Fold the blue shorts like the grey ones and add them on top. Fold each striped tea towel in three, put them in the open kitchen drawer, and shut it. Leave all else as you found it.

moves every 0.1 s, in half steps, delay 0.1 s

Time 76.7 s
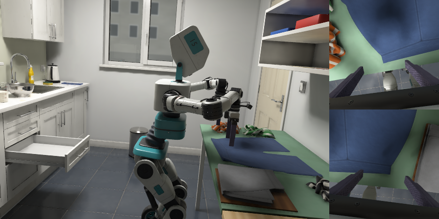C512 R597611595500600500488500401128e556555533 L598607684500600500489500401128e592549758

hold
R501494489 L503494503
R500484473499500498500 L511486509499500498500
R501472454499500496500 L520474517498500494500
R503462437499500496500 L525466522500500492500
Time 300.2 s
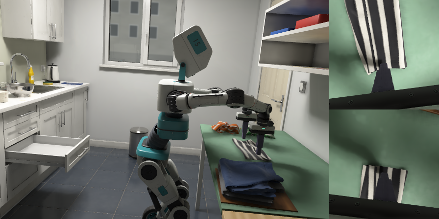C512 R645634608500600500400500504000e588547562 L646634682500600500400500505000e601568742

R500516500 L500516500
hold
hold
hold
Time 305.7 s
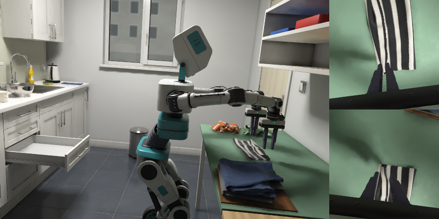C512 R657622607500600500400500504034e592545571 L658621676500600500400500505016e605561731

L499496519
R500498500
hold
hold
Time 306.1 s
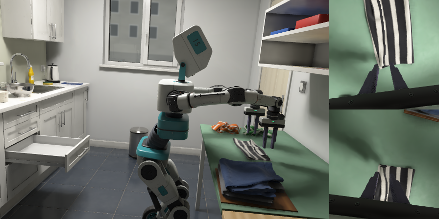C512 R657621607500600500400500504034e592544571 L658621680500600500400500504034e604561733

hold
hold
R502510501 L503510497500500500506
R505520503 L507522496500500500516
R509530504 L509536495
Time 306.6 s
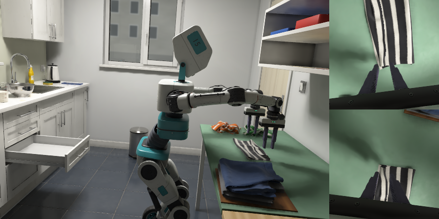C512 R657622607500600500400500504034e592545572 L658622680500600500400500504037e605562732

R509534504 L510544493
R504542501 L507546496
R502544499 L503546497
R500538500 L500538500
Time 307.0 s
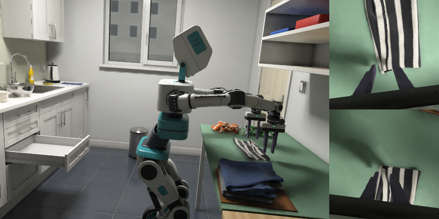C512 R659630608500600500400500504034e593550573 L660631679500600500400500504050e605567730

R501526502 L500528500
R500514500 L501514502
L500504500
hold
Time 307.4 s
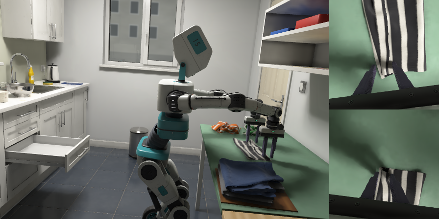C512 R659635608500600500400500504034e594552573 L660637679500600500400500505050e605569730

R500500500
R500500500500500500497 L500500500500500500495
L504500501
R502500499 L508500500500500500489
R502500499500500500497 L508498498
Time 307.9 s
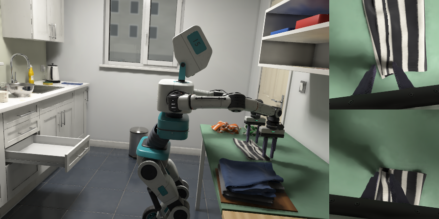C512 R659635608500600500400500504031e594552573 L661637679500600500400500505039e605569729

R502500501500500500496 L508498500500500500495
L508498500
R502498499 L510500499500500500495
L510500499
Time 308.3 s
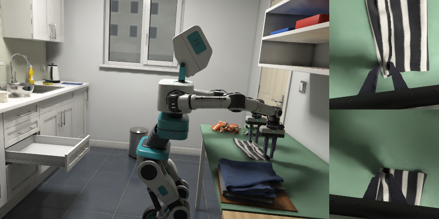C512 R659635608500600500400500504027e594552574 L662636678500600500400500504029e605568727

R502500499500500500495 L508498500499500498494
R504500499 L506496500
R502498499500500500496 L506494500500500500495
R502498499 L506490498
